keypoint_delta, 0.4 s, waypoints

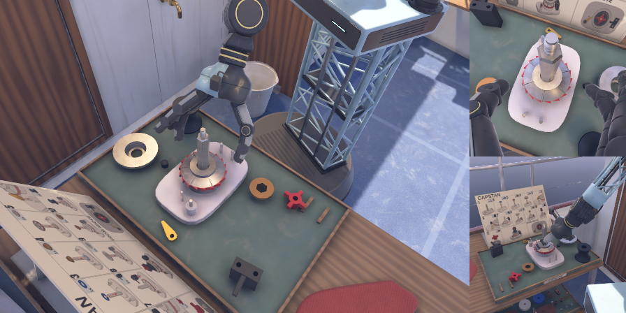R -17 575 480, -23 79 -57, -93 0 37, 123, tips 0 -74 176, 30 110 168, 0 72 178, -30 111 168. Camera 699, 5 79 61, 100 -7 0

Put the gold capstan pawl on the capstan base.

R503491506505500498496501501t500499500i500514489m500501500r500514489
